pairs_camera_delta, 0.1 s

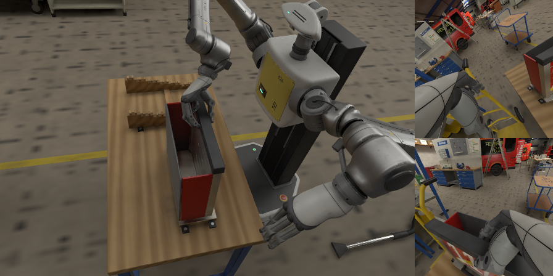R -20 -50 885, 23 92 31, -92 31 -23, 30, tips 13 18 134, 27 65 135, 11 64 135, -11 46 60. L 184 191 607, -9 64 76, 93 -22 30, 104, tips 9 10 133, 25 -112 135, 6 -113 135, -11 -113 131. Base. Camera 970, 9 -65 -76

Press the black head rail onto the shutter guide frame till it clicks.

R: position x=+1 y=-1 z=-3 rotation rx=+0.1 ry=-1.1 rz=-0.5 grip=-15 thumb thumb_x=+5 thumb_y=+44 thumb_z=-14 index index_x=-5 index_y=-21 index_z=-8 middle middle_x=-5 middle_y=-19 middle_z=-9 ring ring_x=+0 ring_y=-1 ring_z=+1 | L: position x=-1 y=+0 z=+0 rotation rx=-0.1 ry=-0.1 rz=+0.0 | base forward=+0 left=+0 turn_left=+0.0
